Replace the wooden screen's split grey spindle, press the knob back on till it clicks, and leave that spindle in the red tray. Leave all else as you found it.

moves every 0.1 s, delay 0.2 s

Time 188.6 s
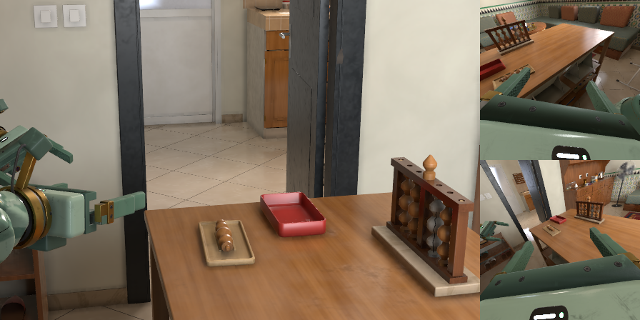C517 R457584471544516588590495456110e388613379 L409612586583531454445530422110e367524611

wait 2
B500502500
B500505499
B500507498
B499510498
B499512498
B499514497
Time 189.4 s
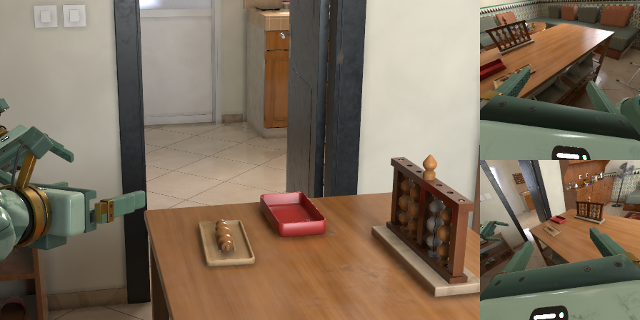C517 R457584473544516588590495456110e387613382 L409612588583531453445530422110e367524614

L500500500 B499516497
B499519497
B499521496
B499523495
B499525495
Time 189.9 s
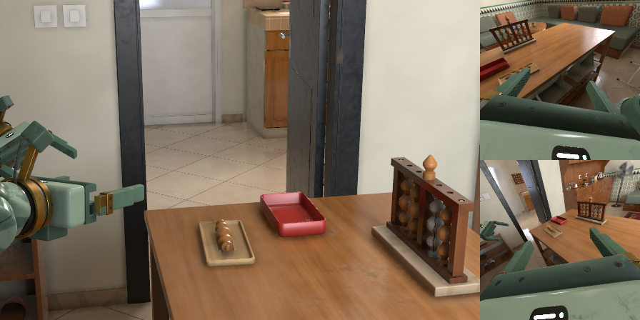C517 R455584480545516588589495455110e385613391 L409612596582531453444530423110e368524624

B499527495
B499529495
B499531494
B499533493
B498535493
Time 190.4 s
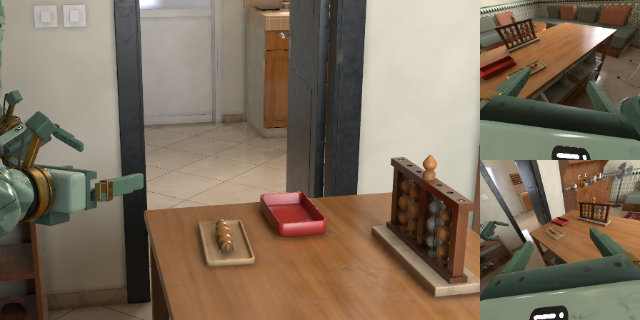C517 R454584493547516587588495453110e382613406 L410612610581531451443530424110e369524639

B498537493
R499499500 B498539493
B498540493
B499541492
B499542492
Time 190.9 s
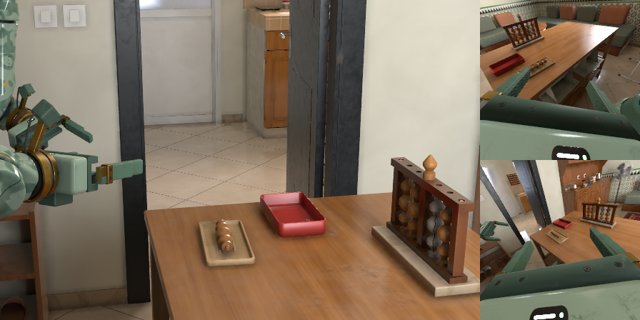C517 R451584511549516586587495451110e377613426 L411612628580531449441530426110e371524659

B498545491
B498546491
B498547491
B498548491
B498548491
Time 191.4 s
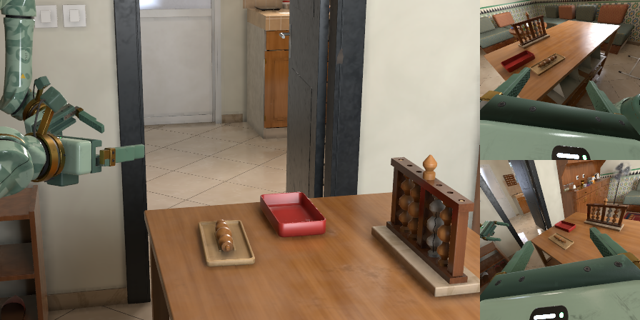C517 R450583532552516584585495448110e373613450 L413612651578531446438530428110e374524683

B498549491
B498551490
B498551490
B498552490
B498552490
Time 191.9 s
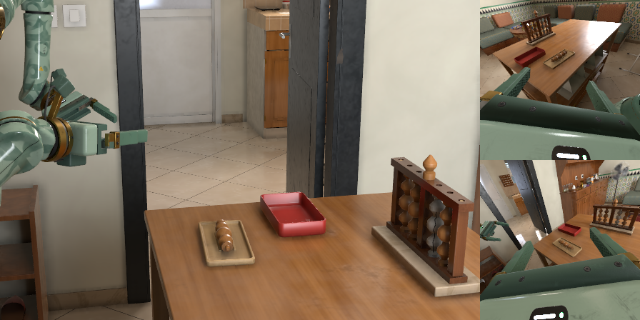C517 R449583555555516582583495445110e369613477 L417612676576531443436530430110e379524710

B497553490
B497552490
B498553490
B498553490
B498553490
